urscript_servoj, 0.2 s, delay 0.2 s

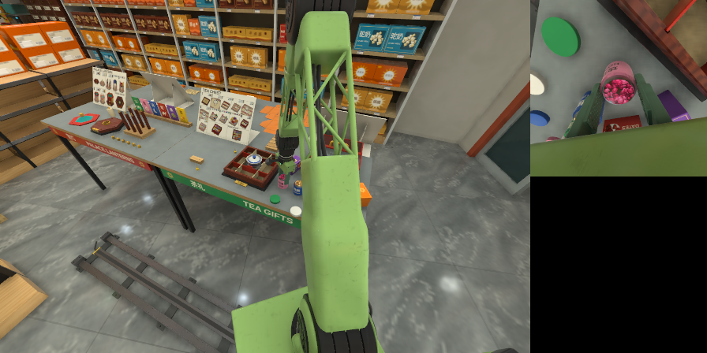R joints 11 38 126 0 17 -109, 683 -116 45, -1 0 -100, 99 15 -1, 51. Torso joints 619. Base. Head -16 43. Camera 19 172 746, 70 -20 -69, -28 -96 0
servoj([0.1843, 0.6632, 2.1940, 0.0026, 0.2907, -1.9061])
rq_move(131)
set_torso([0.619])
set_base([0.000, 0.000, 0.0000])
set_head([-0.2797, 0.7574])

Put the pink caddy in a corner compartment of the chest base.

servoj([0.1831, 0.5784, 2.1675, 0.0036, 0.4008, -1.7645])
rq_move(144)
set_base([0.000, 0.000, -0.0004])
